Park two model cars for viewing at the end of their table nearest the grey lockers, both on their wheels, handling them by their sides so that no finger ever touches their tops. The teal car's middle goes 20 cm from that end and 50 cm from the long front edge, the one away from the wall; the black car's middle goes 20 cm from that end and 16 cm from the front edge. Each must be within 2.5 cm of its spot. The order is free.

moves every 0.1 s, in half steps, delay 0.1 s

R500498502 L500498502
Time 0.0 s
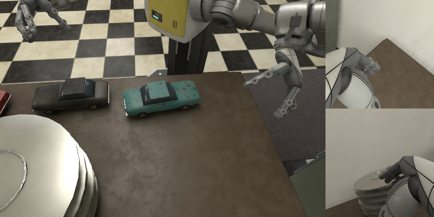C554 R419588385564549441452466419104t509490633i525612635m507613635r489613631e372622502 L574608338432558454429464561104t509510633i525388635m506387635r489387631e652614416

Lt500502500i500498499m500499500
Lt499509497i500488495m500493497r500497499
Lt498519490i500479487m500484490r500492495
Lt498524486i500476481m500477484r500482488
Lt498519487i500482483m500479483r500476482
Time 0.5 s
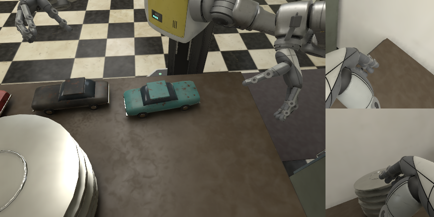C554 R419588385564549441452467419104t509490633i525612635m507613635r489613631e372622502 L574608338432558454429464561104t507525626i525372626m507375628r489381628e652614416

Lt499510491m500489489r500483486
Lt500504495m500494493r500493493
Lr500495495
Li500502501m500500501r500498498
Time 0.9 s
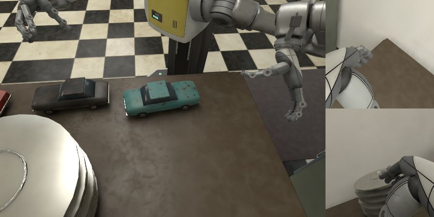C554 R419588385564549441452467419104t509490633i525612635m507613635r489613631e372622502 L574608338432558454429464561104t506539615i525358613m507359613r488361612e652614416

L500510498500496502500t500497502i500506505m500505505r500505504
L503528492500488502500t501494504i500506506r500505505
L502554482498476504500i500505505m500506505r500505505
L501574474499468508500t500495506i500506505m500505505r500504504
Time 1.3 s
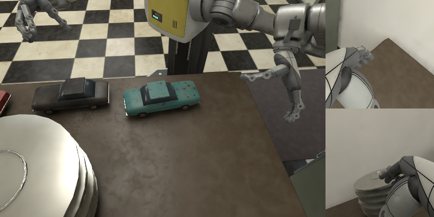C554 R419588385564549441452467419104t509490633i525612635m507613635r489613631e372622502 L574612337434557451426463557104t506534618i525363618m507363618r489363615e652616416

L494576478499462510500i500503502m500502502r500504503
L485560489501460508500t500494503i500505502m500502500
L482536500507464511500t500500501i500501501m500502501r500501501
L486514503516470517500t499497501i500502501
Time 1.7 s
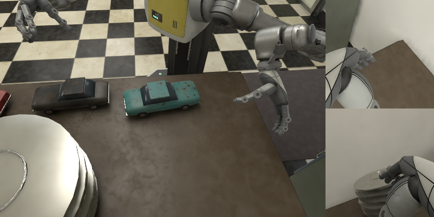C554 R419588385564549441452467419104t509490633i525612635m507613635r489613631e372622502 L573625332445553435417458536104t507529623i525369621m507367621r489367618e650616409

L490502505520472522500t499493503i500504502m500503501
L493498507522474522500t500502499i500499500m500500501e492456463
L491498507522476522500e495446470
L491498507522476522500
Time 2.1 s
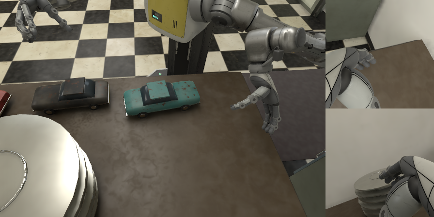C554 R419588385564549441452467419104t509490633i525612635m507613635r489613631e372622502 L571627332450554432419442513104t507527625i525370622m507368622r489368618e648609401

L491496507522476524500
L491494507522476524500e492480477
L489492509520476524500e494460484
L489494509520476522500e495460486
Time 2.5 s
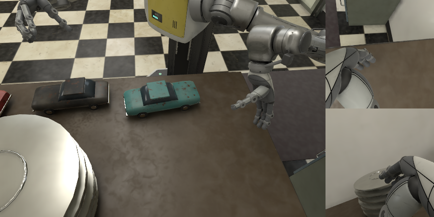C554 R419588385564549441452467419104t509490633i525612635m507613635r489613631e372622502 L569626334453557432430429489104t506531623i525368622m507368623r489368618e646604397

L487492509522476522500
L487490511522476524500
L487490511520476524500
L485488514520476524500
